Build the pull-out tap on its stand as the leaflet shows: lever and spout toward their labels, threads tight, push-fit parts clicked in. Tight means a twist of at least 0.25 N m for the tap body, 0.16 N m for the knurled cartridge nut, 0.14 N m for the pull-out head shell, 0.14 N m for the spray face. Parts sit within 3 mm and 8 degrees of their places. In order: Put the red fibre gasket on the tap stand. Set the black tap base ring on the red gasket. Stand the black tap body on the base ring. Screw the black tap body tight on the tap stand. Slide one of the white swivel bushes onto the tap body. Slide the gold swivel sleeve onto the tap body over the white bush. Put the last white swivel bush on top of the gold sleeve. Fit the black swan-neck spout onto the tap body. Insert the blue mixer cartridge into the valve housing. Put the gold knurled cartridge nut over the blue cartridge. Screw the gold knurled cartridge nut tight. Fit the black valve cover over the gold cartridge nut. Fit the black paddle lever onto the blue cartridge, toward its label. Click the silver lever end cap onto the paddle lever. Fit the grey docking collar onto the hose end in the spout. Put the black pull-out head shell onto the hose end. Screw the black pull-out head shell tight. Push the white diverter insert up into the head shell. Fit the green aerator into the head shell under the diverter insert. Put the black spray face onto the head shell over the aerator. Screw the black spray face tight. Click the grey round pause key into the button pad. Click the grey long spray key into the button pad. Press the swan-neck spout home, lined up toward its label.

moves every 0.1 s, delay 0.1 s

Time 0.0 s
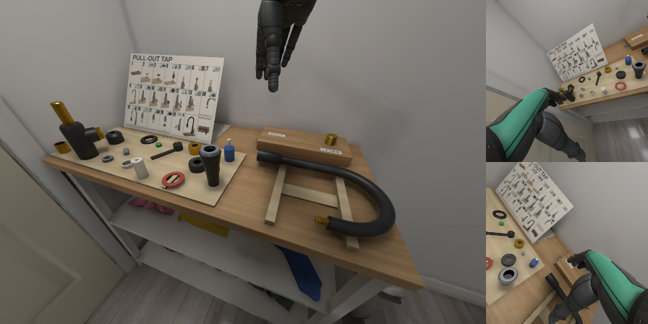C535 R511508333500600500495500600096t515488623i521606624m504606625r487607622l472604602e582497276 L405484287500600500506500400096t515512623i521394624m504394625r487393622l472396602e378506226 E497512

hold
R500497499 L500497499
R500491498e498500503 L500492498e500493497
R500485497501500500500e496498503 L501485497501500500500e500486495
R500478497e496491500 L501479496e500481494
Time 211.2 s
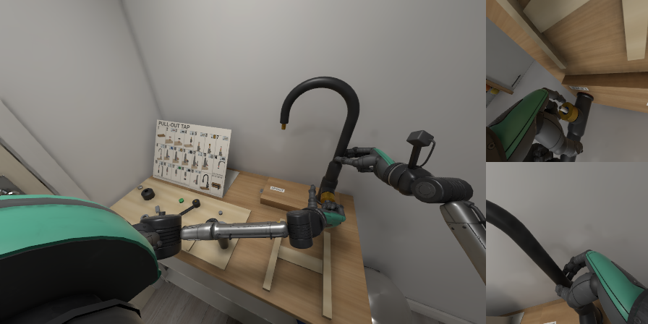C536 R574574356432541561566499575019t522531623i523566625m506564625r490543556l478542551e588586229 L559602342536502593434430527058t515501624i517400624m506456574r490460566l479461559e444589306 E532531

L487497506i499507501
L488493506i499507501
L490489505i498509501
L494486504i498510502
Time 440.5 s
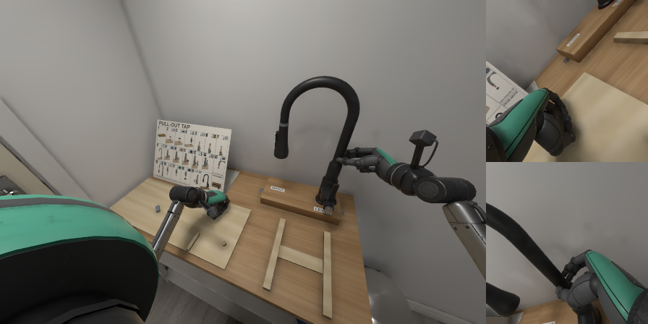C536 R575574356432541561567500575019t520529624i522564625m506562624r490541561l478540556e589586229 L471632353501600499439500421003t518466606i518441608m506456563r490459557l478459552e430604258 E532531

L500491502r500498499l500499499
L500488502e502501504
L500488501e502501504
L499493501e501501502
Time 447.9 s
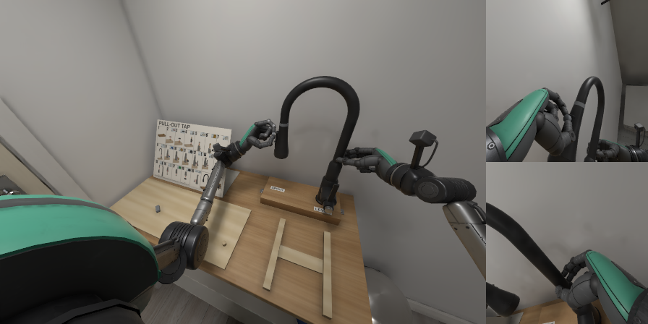C536 R575574356432541561567500575018t521529624i523563625m506561624r490541561l478540555e589586229 L526559377591491459477571433002t518466606i519442607m506455563r490457556l478458551e459592302 E532531

Le497500501
hold
hold
L503501500t502485492i502514492m500500501r500501501l501500501
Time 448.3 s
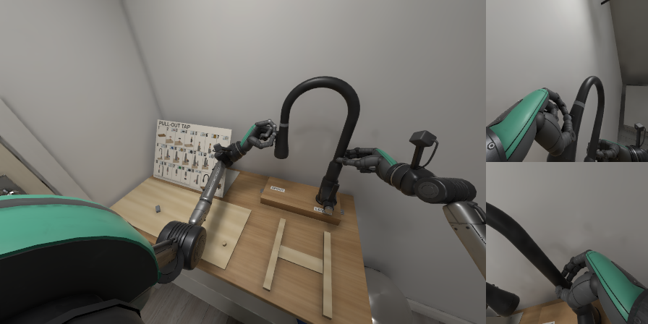C536 R575574356432541561567500575018t521529624i523563625m506561624r490541561l478540555e589586229 L526559377591491459477571433002t518466606i519442607m506455563r490457556l478458551e458592302 E532531

L505501499t503477486i504521486
L506501498t503476485i504522485
L508501498m500500499r500499499
L509501498t503477487l500500499
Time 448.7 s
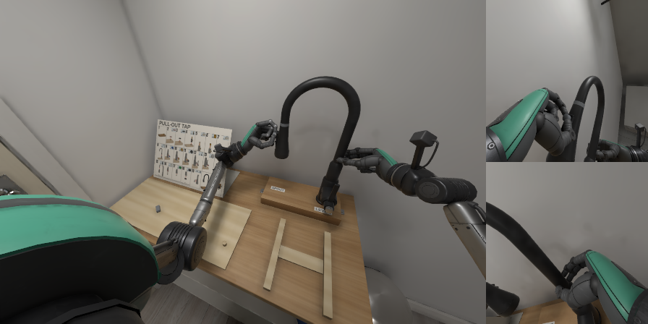C536 R575574356432541561567500575018t521529624i523563625m506561624r490541561l478540555e589586229 L527559377591490460478571433001t519464604i519442607m506455564r490458557l479458552e459593302 E532531

L510501497
hold
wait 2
L505501499
L501501501
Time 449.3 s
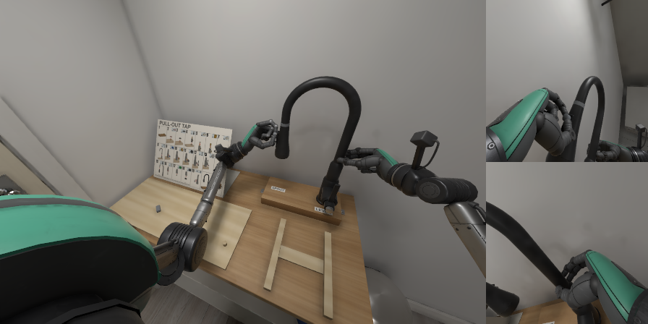C536 R576574356432541561567500574018t521529624i523564625m506561624r490541561l478540555e590586229 L527559377591490460478571433001t519464604i519442607m506455563r490457556l478458551e460593301 E532531

L498501502
L497501502
L497500502t502478486i505523483
L498500502
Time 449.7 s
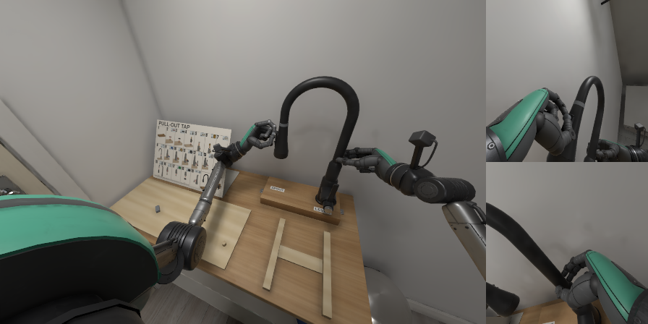C536 R575574356432541561567500575018t521529624i523563625m506561624r490541561l478540555e589586229 L525560377591491459477571433001t519464605i518441608m506455563r490457556l478458551e458593302 E532531

hold
hold
hold
hold
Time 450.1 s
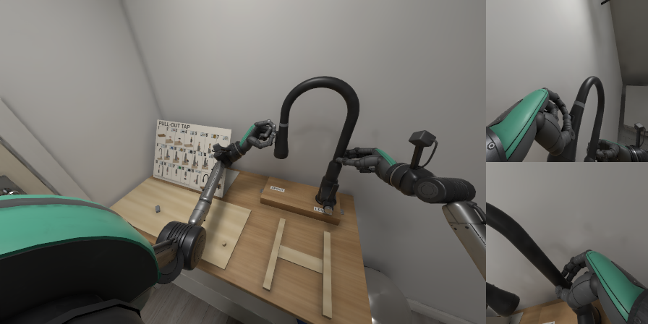C536 R575574356432541561567500575018t521529624i523563625m506561624r490541561l478540555e589586229 L525559377591491459477571433000t518463605i518441608m506455563r490457556l478458551e458592302 E532531

L498501502
hold
hold
hold
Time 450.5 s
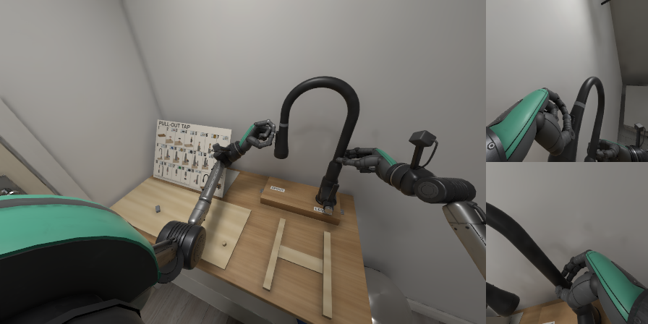C536 R575574356432541561567500575018t521529624i523563625m506561624r490541561l478540555e589586229 L525559378591491459477571433000t518463604i518441608m506455563r490457556l478458551e458592302 E532531

L498501502t502482490i504521486
L497501503t502485492i504518488
Lt501487493i503517489
Lt502488494i503515490
Lt502489494i503514491
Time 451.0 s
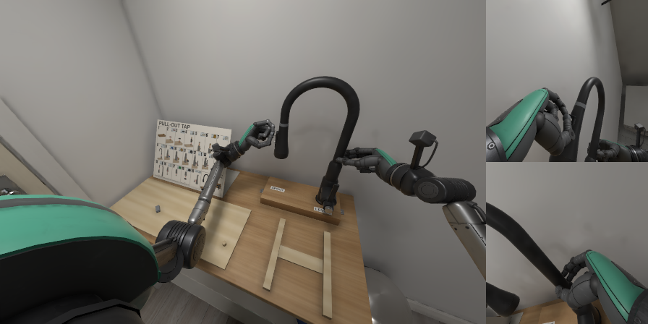C536 R575574356432541561567500575018t521529624i523563625m506561624r490541561l478540555e589586229 L524560378591491459477571433001t518464605i519441608m506455563r490457556l478458551e458592303 E532531

Lt501489495i502513492
Lt501489495
Lt501490495
L500500501i502512493
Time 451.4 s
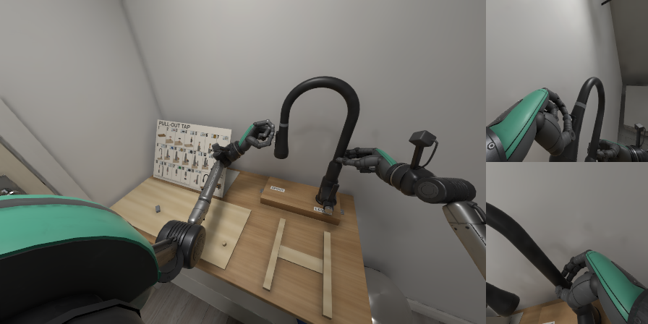C536 R575574356432541561567500575018t521529624i523563625m506561624r490541561l478540555e589586229 L524560378591491459477571433002t518465606i518442608m506455563r490457556l478458551e458592303 E532531

Lt501490495
L500501500
hold
Li502511494
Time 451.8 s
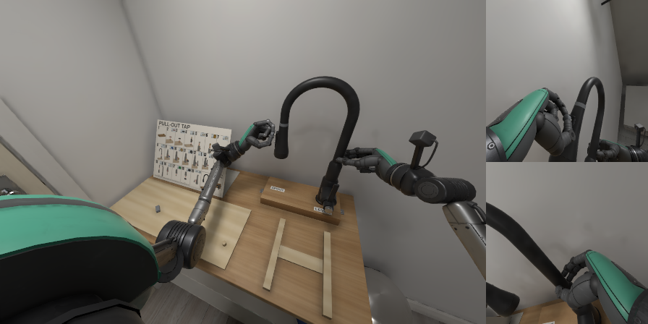C536 R575574356432541561567500575018t521529624i523563625m506561624r490541561l478540555e589586229 L525559378591491459477571433002t518465605i518442608m506455563r490457556l478458551e458592302 E532531

hold
L499500502
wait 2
L500501501
L501500500
L503500500
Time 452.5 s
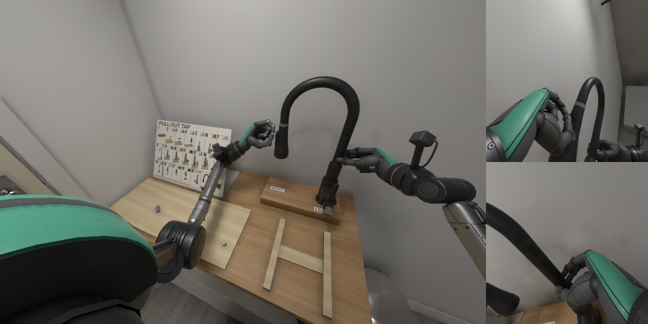C536 R575574356432541561567500575018t521529624i523563625m506561624r490541561l478540555e589586229 L525559378591491459477571433002t518465605i518441608m506455563r490457556l478458551e458592302 E532531

L504501500
L503501500
L502501500
hold
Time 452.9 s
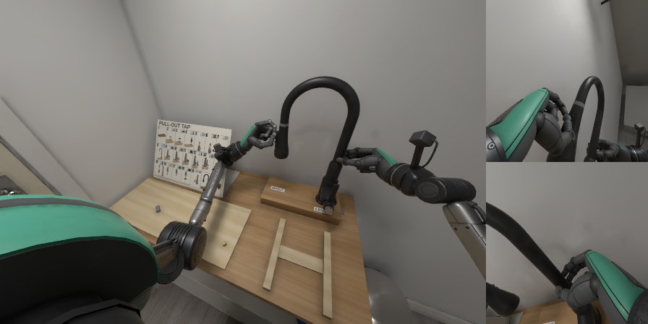C536 R575574356432541561567500575018t521529624i523563625m506561624r490541561l478540555e589586229 L526559377591491459477571433002t518465605i518442608m506455563r490457556l478458551e459593302 E532531

hold
L504501499t502483491i504517489m500500501r500500501l500500501
L506502498t504475484i506524482
L508503497t504474483i506524481
L510504496i506525481r499500499
L511505495t503476485m500500499l500500499
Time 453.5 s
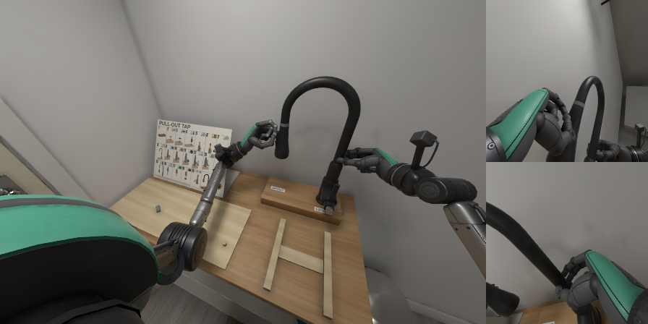C536 R576574356432541561567500574018t521529624i523563625m506561624r490541561l478540555e589586229 L527559377591490460478571433001t519464604i518441607m506455564r490457557l478458552e459593301 E532531

L513506494i506525482
L515506493
L516506493e499502499
hold
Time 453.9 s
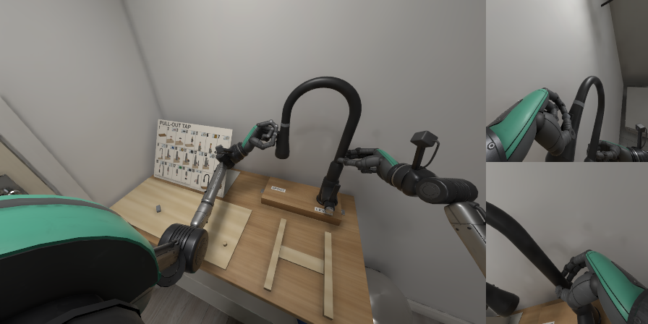C536 R576574356432541561567499574018t521529624i523564625m506561624r490541561l478540555e590586229 L528560377591489460479571433000t519463603i518440606m506455563r489457556l478458551e461593301 E532531

hold
hold
L512505495t502481490i505524488
L510504497t501484493i504520491
L507502499t500487494i503518492
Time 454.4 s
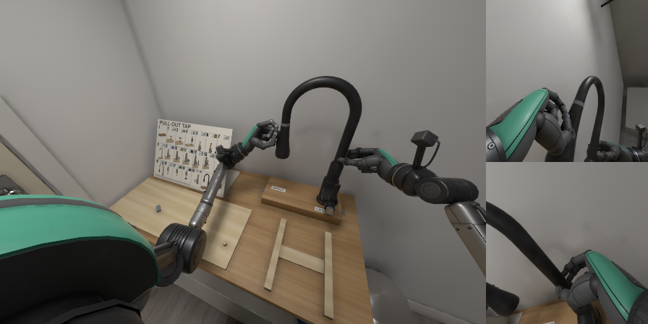C536 R576574356432541561567499574018t521529624i523564625m506561624r490541561l478540555e590586229 L528559376591489461479571433000t519462603i518440606m506455563r489457556l478458551e459593301 E532531

L505501500t500488495i503516493
L504500500t501489495i503515494
L503500500t501489495i502514494
L503500501t501489496i502513495
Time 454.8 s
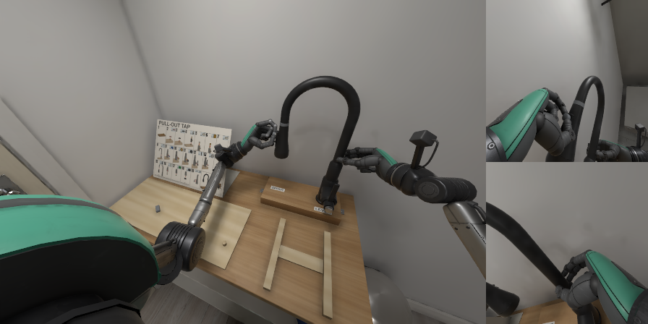C536 R575574356432541561567500575018t521529624i523564625m506561624r490541561l478540555e589586229 L526559377591490460478571433001t518464604i518441606m506455563r489457556l478458551e458593302 E532531

Li502512495
L503501500
Lt501489495i502511495
hold
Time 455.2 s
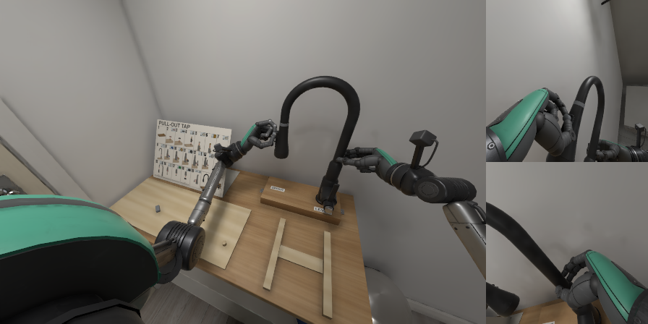C536 R575574356432541561567500575018t521529624i523564625m506561624r490541561l478540555e589586229 L526559377591491459477571433002t518465605i518442607m506455563r489457556l478458551e458593302 E532531

hold
L503500500t500494498i501506498
L502500500t500500501i500501500
L502500500499500500500t500501500i500499500
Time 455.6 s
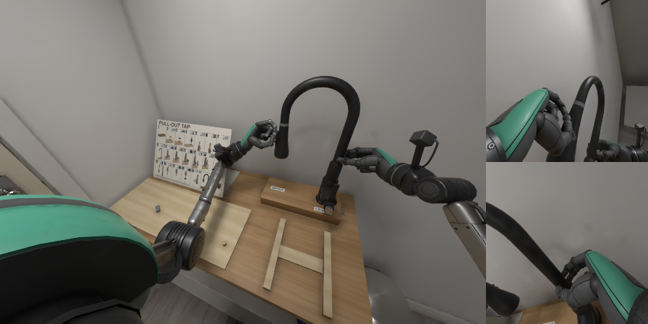C536 R575574356432541561567500575018t521529624i523564625m506561624r490541561l478540555e589586229 L526559377591491459477571433002t518466606i518442607m506455563r489457556l478458551e458593302 E532531

Lt500501500i500498500
Lt500502500i500498500
L501500501t500503500i499497500
L498500502t500506502i499494501m500501504r500501504l501501503
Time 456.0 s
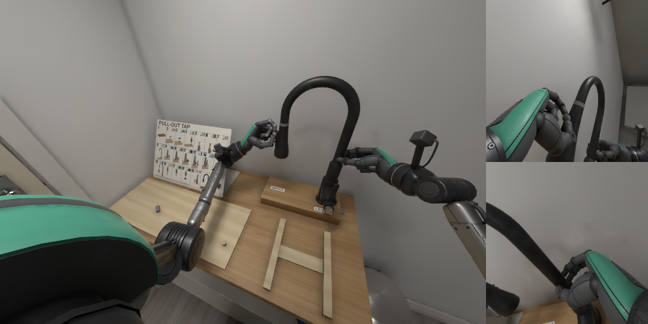C536 R575574356432541561567500575018t521529624i523564625m506561624r490541561l478540555e589586229 L526559377591490460477570432005t518467605i518439607m506455563r489457556l478458551e457593302 E532531

L495500503t499506502i499494501m500502507
L492500504m500502507r500502507l501502505
L491501504t499500500i500499500m500500506r500500504l500500503
L494501503i500501500m500499505r500499503l501501505
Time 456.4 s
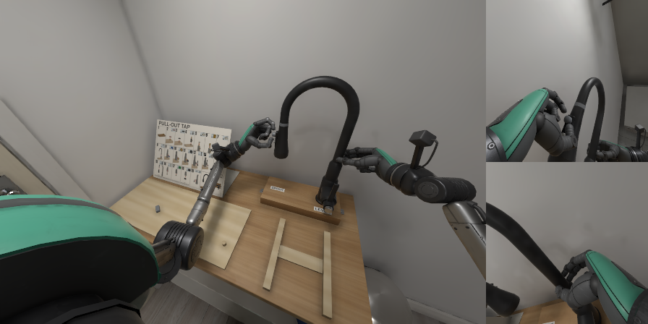C536 R575574356432541561567500575018t521529624i523564625m506561624r490541561l478540555e589586229 L524559378591490459477570432013t517474607i517433608m506458570r490459562l478460555e457593302 E532531

L497501502r500500502l501501503
L499500502l501501503
Lr500501501
Lr500501501
hold
L498501502r500501501
L496501503r500500501
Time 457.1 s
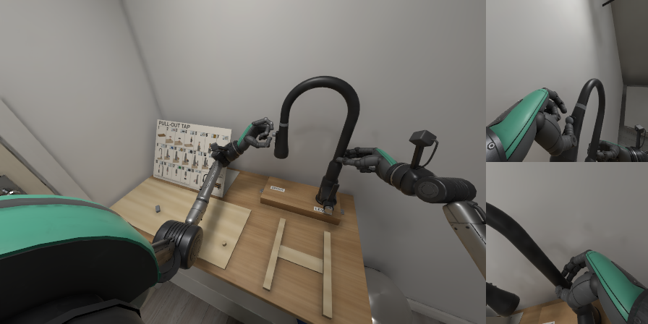C536 R575574356432541561567500575018t521529624i523563625m506561624r490541561l478540555e589586229 L523559378591490459477570432012t517472607i517434608m506457574r490460565l479461560e456592303 E532531

L494501503
L494500503
hold
hold
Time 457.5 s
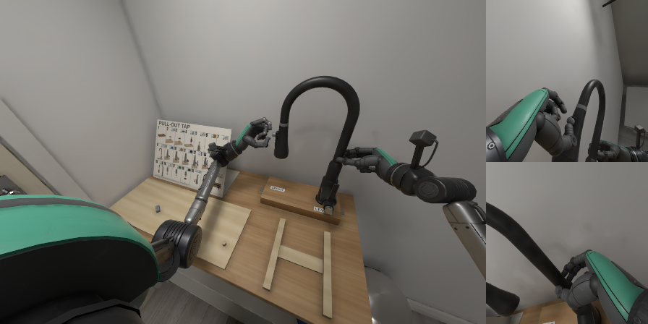C536 R575574356432541561567500575018t521529624i523564625m506561624r490541561l478540555e589586229 L521559379591490460477570432012t517472607i517434608m506457574r490460566l479461560e455592303 E532531

L499501501
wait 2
Lt501495500i501505500
hold
Li500505500
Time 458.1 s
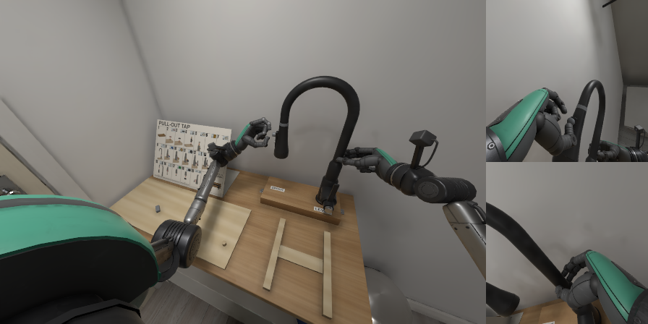C536 R575574356432541561567500575018t521529624i523563625m506561624r490541561l478540555e589586229 L521559379591490459477570432007t518469607i518438608m506457574r490460566l479461560e455592303 E532531

Li501505500
Lt500499500i501505500
Lt500498500i501505500
Lt499497500i500505500
